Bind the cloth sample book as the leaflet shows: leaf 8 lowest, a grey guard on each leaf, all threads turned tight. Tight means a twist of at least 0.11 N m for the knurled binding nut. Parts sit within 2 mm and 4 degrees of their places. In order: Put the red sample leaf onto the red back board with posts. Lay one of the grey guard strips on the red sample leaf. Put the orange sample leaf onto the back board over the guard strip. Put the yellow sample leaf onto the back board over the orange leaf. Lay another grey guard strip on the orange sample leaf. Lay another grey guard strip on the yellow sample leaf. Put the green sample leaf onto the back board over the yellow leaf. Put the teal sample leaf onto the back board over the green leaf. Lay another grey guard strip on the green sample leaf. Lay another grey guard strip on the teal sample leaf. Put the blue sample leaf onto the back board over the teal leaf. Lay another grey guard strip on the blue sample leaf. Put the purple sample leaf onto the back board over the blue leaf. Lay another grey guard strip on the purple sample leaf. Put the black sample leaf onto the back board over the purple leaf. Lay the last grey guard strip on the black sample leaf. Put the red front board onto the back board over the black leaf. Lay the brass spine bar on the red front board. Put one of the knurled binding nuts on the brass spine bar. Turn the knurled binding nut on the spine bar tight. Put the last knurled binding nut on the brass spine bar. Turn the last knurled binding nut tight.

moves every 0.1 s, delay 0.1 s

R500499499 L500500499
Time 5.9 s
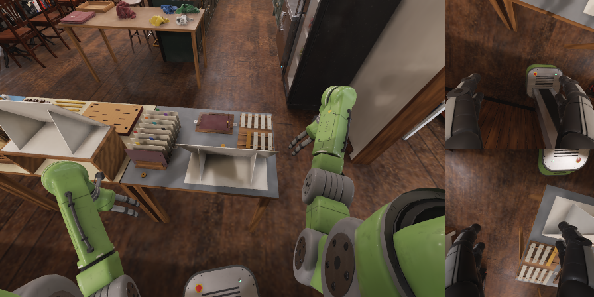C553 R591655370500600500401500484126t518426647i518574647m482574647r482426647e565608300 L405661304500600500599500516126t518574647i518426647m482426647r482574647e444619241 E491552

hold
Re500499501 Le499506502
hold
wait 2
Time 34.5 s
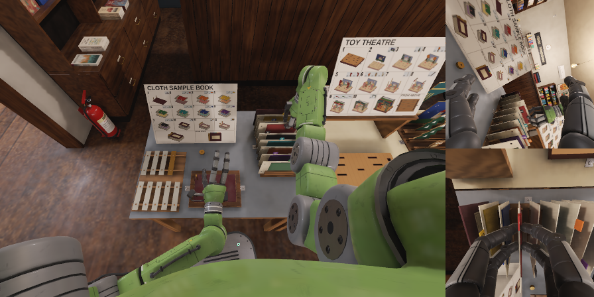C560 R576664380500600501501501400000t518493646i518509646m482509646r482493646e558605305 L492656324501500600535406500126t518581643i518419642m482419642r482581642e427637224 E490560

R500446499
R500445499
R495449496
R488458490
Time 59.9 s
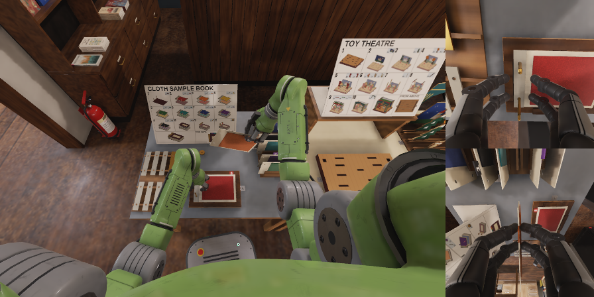C560 R526655353466594500501500400000t518493646i518508646m482508646r482492646e546616278 L470696318500600501600500500044t518530647i518470647m482470647r482529647e450629243 E490560

R474497481 L504470501508494501500t500518500i500481500m500481500r500519500
R479497485 L507475503514490502500t500518500i500481500m500481500r500519500
R488498492 L511481504520486504500t500518500i500481500m500481500r500519500
R496499497 L513484505524484504500t500519500i500481500m500481500r500518500
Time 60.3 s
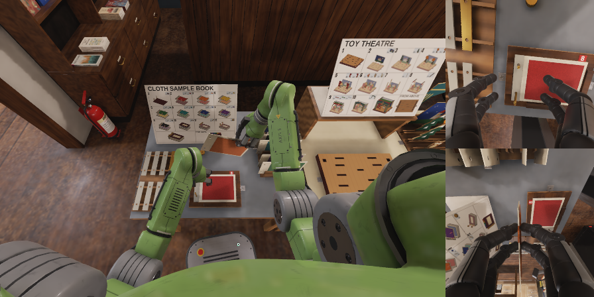C560 R518654347466594500501500400000t518493646i518508646m482508646r482492646e544618274 L473686320495598519599502513090t518553647i518447647m482447647r482552647e449629237 E490560

L514485506526484501500t500517500i500482500m500482500r500518500
L514485507527484498500t500515499i500482498m500482498r500518498
R500499499 L514485507528485495500t500515496i500483495m500483495r500517495
Rt500515492i500480489m500484493r500516493 L514486506528487493500t500511496i500490496m500490496
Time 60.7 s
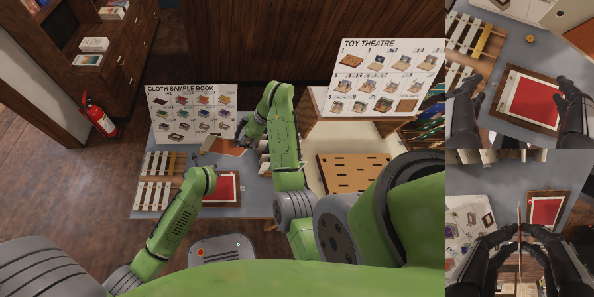C560 R517654347466594500501500400000t518493646i518508646m482508646r482492646e544618274 L478679324488585552594492534126t518574646i518424645m482424645r482575646e442632228 E490560

L513486506527488490500t500506497
Re500495500 L513486506527489488500t500503499
L512487506526491485500
L513487506526493483500
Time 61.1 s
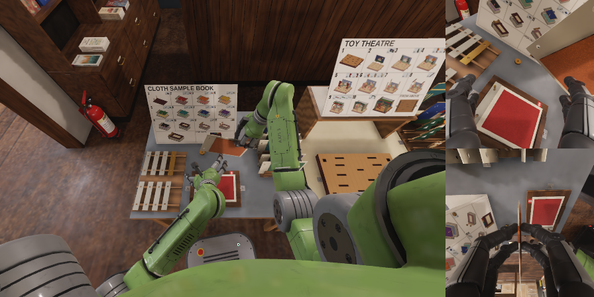C560 R517654347466594500501500400000t518493646i518508646m482508646r482492646e544616274 L484673328490562578584463540126t518582643i518419643m482419643r482581643e436634224 E490560

L512487506525494481500t500499500
L512488506525494480500
L511489507524495479500
L511489507523497478500
